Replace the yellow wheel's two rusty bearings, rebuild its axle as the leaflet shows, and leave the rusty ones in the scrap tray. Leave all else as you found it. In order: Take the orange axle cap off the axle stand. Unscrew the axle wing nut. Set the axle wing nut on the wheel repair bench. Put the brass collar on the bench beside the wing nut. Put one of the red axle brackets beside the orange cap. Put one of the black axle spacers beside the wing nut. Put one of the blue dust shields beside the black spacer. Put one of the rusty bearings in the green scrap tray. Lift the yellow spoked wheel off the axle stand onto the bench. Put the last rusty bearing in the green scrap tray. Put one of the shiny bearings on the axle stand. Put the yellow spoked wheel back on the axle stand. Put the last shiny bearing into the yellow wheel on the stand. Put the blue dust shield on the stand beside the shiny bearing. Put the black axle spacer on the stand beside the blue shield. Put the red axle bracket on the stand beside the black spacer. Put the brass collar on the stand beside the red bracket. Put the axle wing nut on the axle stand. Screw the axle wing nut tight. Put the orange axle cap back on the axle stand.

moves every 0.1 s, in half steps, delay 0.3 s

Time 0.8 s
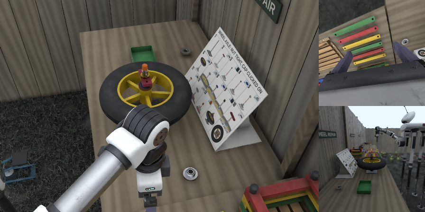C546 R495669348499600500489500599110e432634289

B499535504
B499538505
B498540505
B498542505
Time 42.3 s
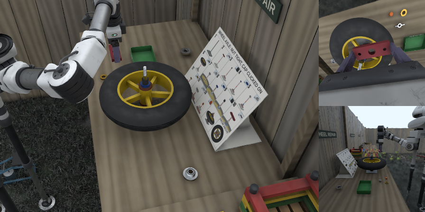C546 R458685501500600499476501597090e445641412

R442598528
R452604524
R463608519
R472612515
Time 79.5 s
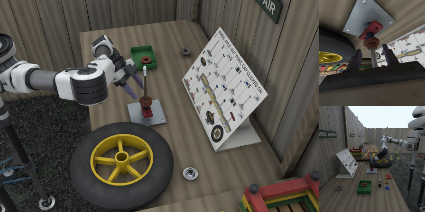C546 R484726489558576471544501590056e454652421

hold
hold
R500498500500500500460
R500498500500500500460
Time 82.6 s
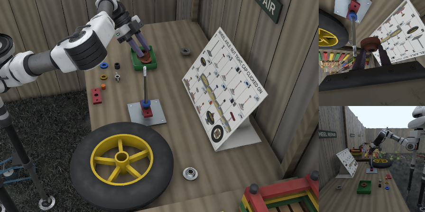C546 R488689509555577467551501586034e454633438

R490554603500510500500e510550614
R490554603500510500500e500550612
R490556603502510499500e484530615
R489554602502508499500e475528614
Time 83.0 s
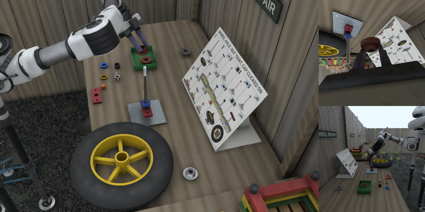C546 R486702533552577462559501581034e459643470

R491554601502508499500e466530614
R491558601500510500500e455536615
R491558601500510500500
R491558596500508500500
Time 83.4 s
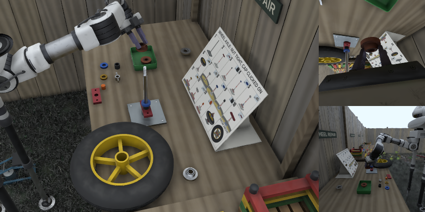C546 R484714555549576458565500576034e455650494

R494558588502508499500
R495550566502506499500
R497536541502504499500
R501518517
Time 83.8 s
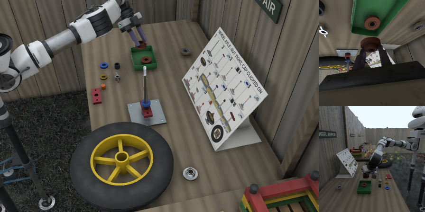C546 R482724573546576455570501572034e446659512

hold
hold
hold
hold
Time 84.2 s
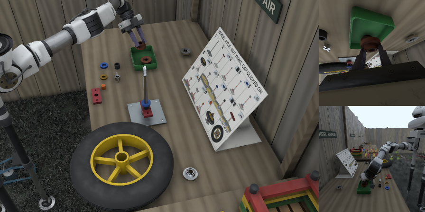C546 R481733584545577454572500569034e437669524

hold
R500512500
R500530500
R500552500
R500564500
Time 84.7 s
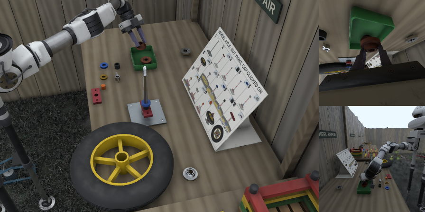C546 R481733583545577454572500569034e437669524

R502554499
R500538500500500500510
R500518500500500500508
hold
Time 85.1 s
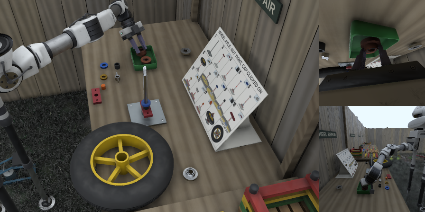C546 R481744583545577454572500569034e436674525

hold
hold
R500500500
hold
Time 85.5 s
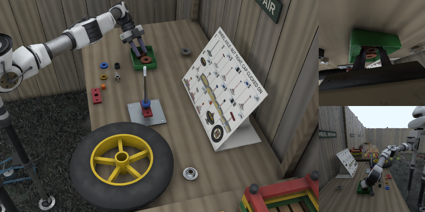C546 R481747583545576454572500569038e434677526

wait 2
R500482500
R500464500
R503446492500502500500
R505444478
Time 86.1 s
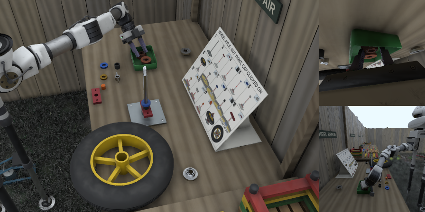C546 R481747583545577454572500569042e435677526

R518452448500508500500
R528466417500512500500
R535478397500514500500
R535482392498514501500
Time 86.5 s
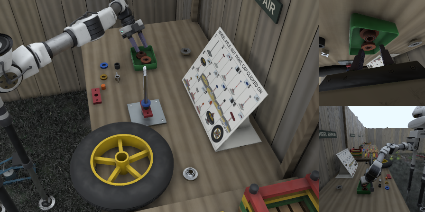C546 R482736580544577453573500569042e441668520

R534484390498514501500
R535484392501514502514
R534486390501514502500
R534486390500514500500
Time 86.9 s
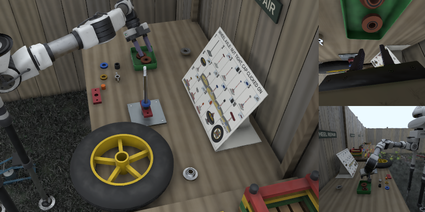C546 R489731559540576449579500561042e454660501

R534488390498512501500
R535490392498514501500
R534490390500514500500
R534492390500514500500
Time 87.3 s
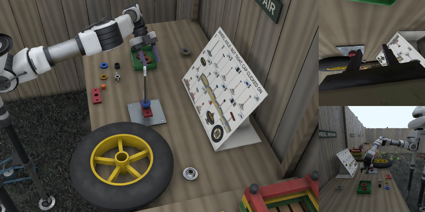C546 R496728536535577446585499553056e460654481

R534492390500514500500
R534492390500514500500
R534494390498512501500
R534496390498512501500
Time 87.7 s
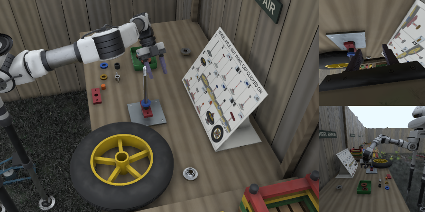C546 R503727513529577443589500545056e462650463

R534496390500514500500
R533496389500514500500
R532498391500514500500
R532500391500514500500
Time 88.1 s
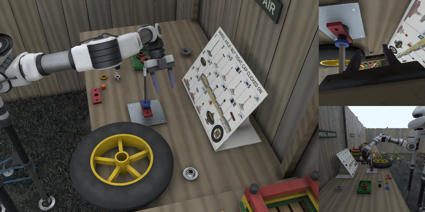C546 R509726492524577440593500537056e461647451

R533504389500512500500
R533504389499512498500
R531506389499514498500
R530510390500514500500
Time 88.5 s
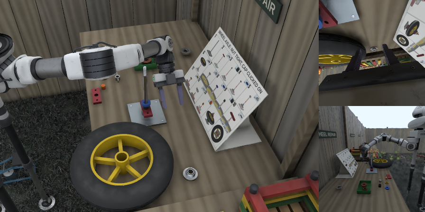C546 R517725466517577438596500526056e457646434

R530516390500512500500
R529522393500512500500
R526530396500512500500
R523538404500512500500
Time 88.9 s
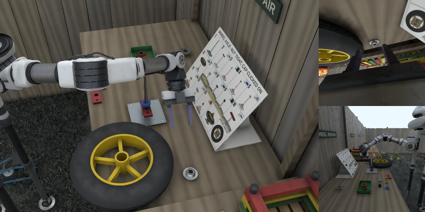C546 R523727446512577437598500518056e455647426

R515536432497510499500
R506530460498506501500
R502516484500502500500
hold
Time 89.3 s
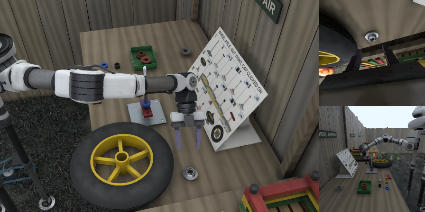C546 R529734422505577436600500508056e454654419

R500500500
hold
R500502500
R500512496
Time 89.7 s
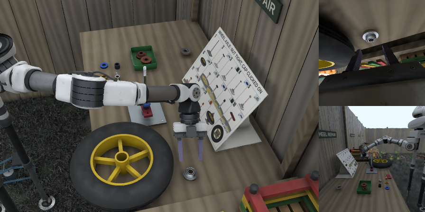C546 R529737419504577436600500506056e454655418

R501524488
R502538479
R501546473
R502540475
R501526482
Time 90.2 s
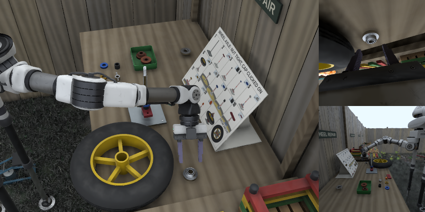C546 R529739418504577436600500506056e454656418

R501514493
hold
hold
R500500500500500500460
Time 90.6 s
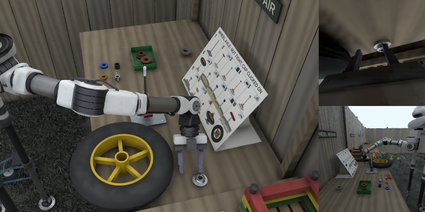C546 R529748413504577436600500506056e454662417

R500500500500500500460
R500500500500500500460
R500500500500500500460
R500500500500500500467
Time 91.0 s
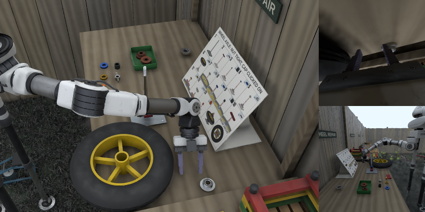C546 R530748413504577436600500506055e454662417

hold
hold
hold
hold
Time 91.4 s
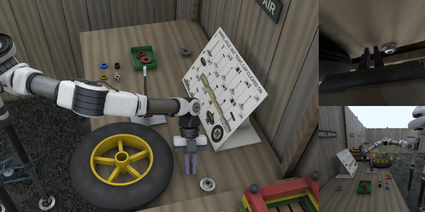C546 R530748413504577436600500506005e454662417

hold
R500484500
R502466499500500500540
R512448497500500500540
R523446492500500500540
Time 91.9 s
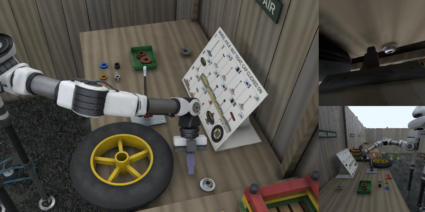C546 R529748413504577436600500506000e454662417

R550468480500500500540
R568498471500500500540
R557520470
R531524477
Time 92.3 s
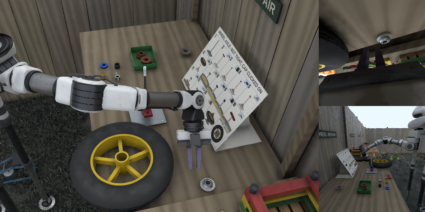C546 R535737411504577436600500506031e455658419

R511516486
hold
hold
hold
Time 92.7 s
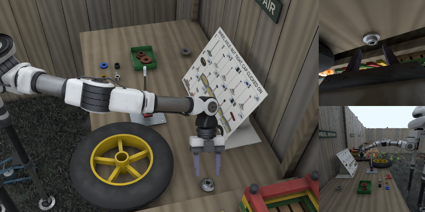C546 R543741406504577436600500506056e458666424

R501514493
R503528483
R504534480
R503528483
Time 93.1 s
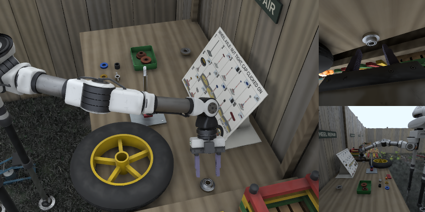C546 R543741406504577436600500507056e458666424

R500518491
R500506496
hold
R499500498500500500460
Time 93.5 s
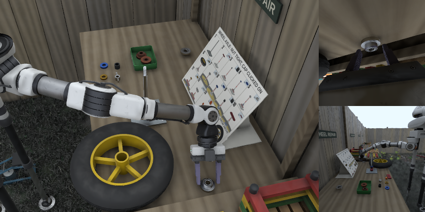C546 R544748402504577436600500506056e458671425

R500500500500500500460
R500500500500500500460
R501500502500500500460
R500500500500500500462
hold
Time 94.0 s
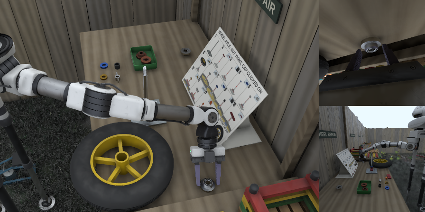C546 R544748402504577436600500507045e458671425

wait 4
R500482500
R497462503500498500500
R491432515500492500500
R482414532500482500500
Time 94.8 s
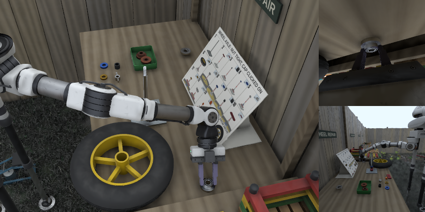C546 R544748402504577436600500507034e458670424

R470408551500476500500e465412457
R461416564500474500500
R455424571500472500500e462432464
R452426574500472500500e462448464
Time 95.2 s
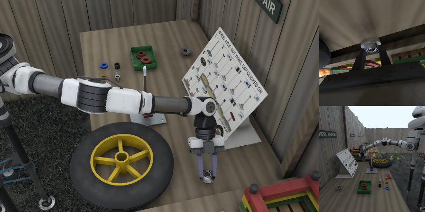C546 R541733406510577436599500516034e453655417

R449428578501472502500e464466464
R450430579501472502500e469482466
R450434579500472500500e474486472
R448436580500472500500e479490477
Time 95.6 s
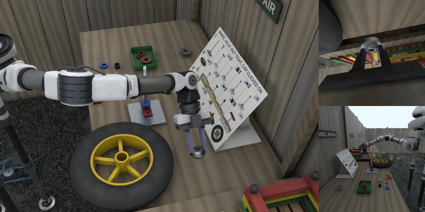C546 R532717421523576440594500535034e445643410

R447436583500472500500e484492485
R446438584500472500500e487482495
R446440586500472500500
R445442586500472500500e495484504
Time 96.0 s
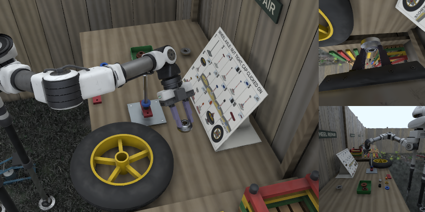C546 R522705436533577445586500552034e441641405

R445444588500472500500e504500505
R444448589501472502500e508496512
R442450590501472502500
R441454592500472500500
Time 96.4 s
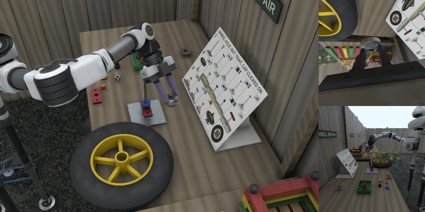C546 R511693454544576453573500568034e438637405

R442464594500472500500
R445476586500474500500
R458496563500480500500
R477514537500488500500
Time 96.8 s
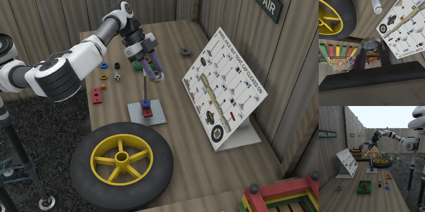C546 R497681475554576464556500583034e440632410

R491516515501494502500
hold
hold
hold
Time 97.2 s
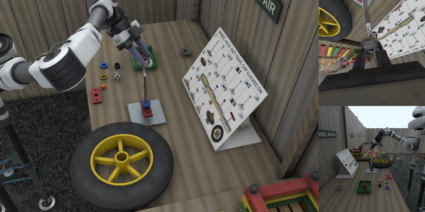C546 R490682486558576471545500589034e442632414

R499510503
R499522503
R499536503e511520500
R498546501
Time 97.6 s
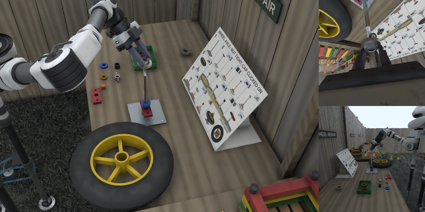C546 R490682486557577471544500590034e442632414

R500564500499500498500
R500580500
R500588500
R500588500
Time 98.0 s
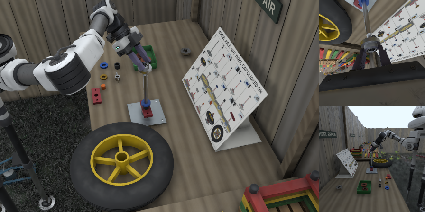C546 R489689487557577472544500590034e444635414

R500590500e522548505
R498588501e522552505
R498586501
R500578500
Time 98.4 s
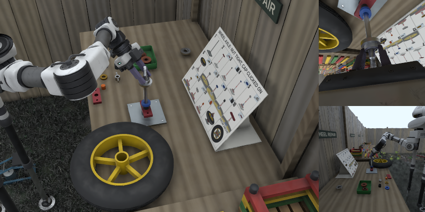C546 R490709486558576471544500590034e449645416

R500558500
R500536500500500500523
R500516500
hold
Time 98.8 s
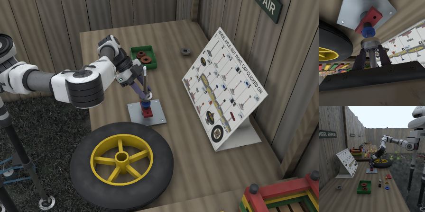C546 R489726487558577471544500590034e453654418

hold
hold
hold
hold
